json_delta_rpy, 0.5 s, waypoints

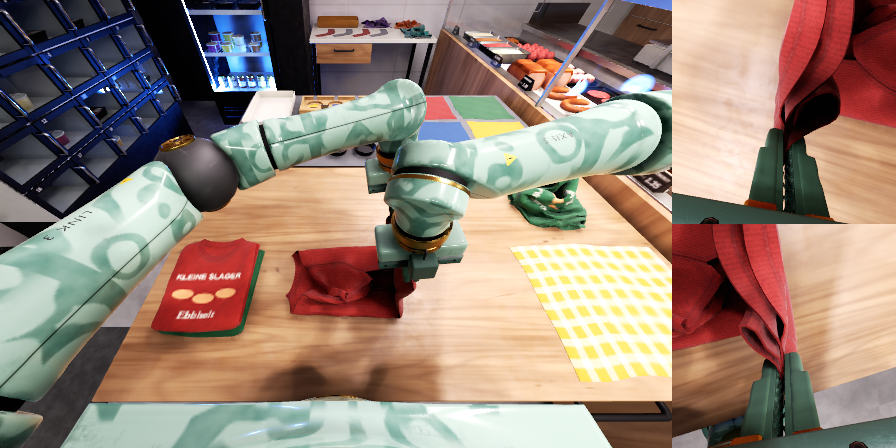R 321 -129 994, 0 -18 -98, 0 -98 18, 4. L 480 -129 988, -2 -18 -98, -1 98 -18, 4. Base. Head 0 52. Camera 148 1 1351, 62 0 -78, 0 -100 0

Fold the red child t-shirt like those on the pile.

{"right": {"position": {"x": -0.5, "y": 10.4, "z": 0.2}, "rotation": {"roll": -0.3, "pitch": 0.0, "yaw": -0.2}, "grip": 0.00}, "left": {"position": {"x": -2.8, "y": 9.3, "z": 0.2}, "rotation": {"roll": -0.5, "pitch": 0.0, "yaw": 0.0}, "grip": 0.01}, "base": {"forward": 0.0, "left": -0.3, "turn_left": 0.0}, "head": {"pan": 0.1, "tilt": 0.0}}
